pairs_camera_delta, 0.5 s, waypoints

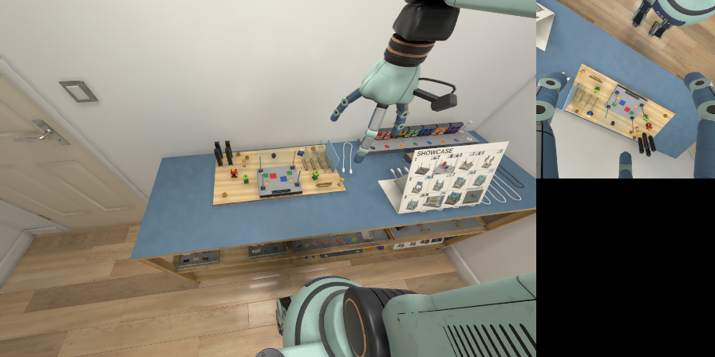R 218 -104 410, 0 60 80, -99 10 -8, 142, tips 0 -82 147, 71 41 147, -71 41 147. Base. Head -7 53. Camera 764, 0 -60 -80

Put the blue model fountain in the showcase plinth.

position x=-2 y=-15 z=+31 rotation rx=+1.3 ry=+0.6 rz=-1.5 grip=-24 thumb thumb_x=+0 thumb_y=+14 thumb_z=-1 index index_x=-14 index_y=-8 index_z=-1 middle middle_x=+14 middle_y=-8 middle_z=-1 | base forward=+0 left=+0 turn_left=+0.0
